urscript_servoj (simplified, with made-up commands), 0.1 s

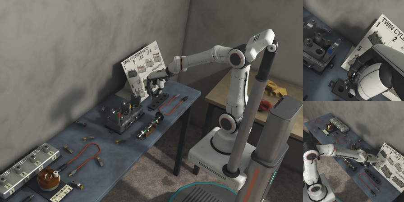R joints 7 2 124 22 23 -44, 593 -9 950, 0 0 -100, 99 14 0, 12, tips 22 49 176, 33 84 178, 8 80 178, -15 61 80, -31 59 72. Torso joints 478. Base. Camera -415 1390 2146, 48 -65 -59, -77 -64 9
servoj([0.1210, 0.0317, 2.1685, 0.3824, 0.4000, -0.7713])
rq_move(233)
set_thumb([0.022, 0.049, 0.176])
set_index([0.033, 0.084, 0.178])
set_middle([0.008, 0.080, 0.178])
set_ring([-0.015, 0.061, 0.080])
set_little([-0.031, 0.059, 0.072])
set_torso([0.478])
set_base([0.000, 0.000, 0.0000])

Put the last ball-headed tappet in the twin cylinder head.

servoj([0.0706, -0.0188, 2.1051, 0.1996, 0.5155, -0.6146])
rq_move(255)
set_thumb([0.022, 0.062, 0.173])
set_index([0.032, 0.077, 0.176])
set_middle([0.008, 0.075, 0.176])
set_ring([-0.015, 0.061, 0.079])
set_little([-0.030, 0.059, 0.072])
set_base([0.000, 0.000, -0.0001])
